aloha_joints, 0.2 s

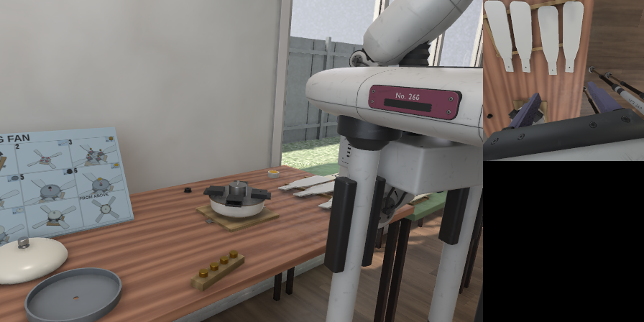R joints 89 112 -60 95 -62 115 -100, 587 -253 303, 0 1 -100, -88 -48 0, 90. Torso joints 503. Base. Camera -338 590 490, 88 -41 -25, -41 -91 4
[1.553, 1.959, -1.041, 1.661, -1.083, 2.015, -1.746, 0.82, 0.503, 0.000, 0.000, 0.000]

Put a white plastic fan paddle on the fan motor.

[1.551, 1.960, -1.045, 1.661, -1.086, 2.017, -1.746, 0.82, 0.503, 0.000, 0.000, 0.000]
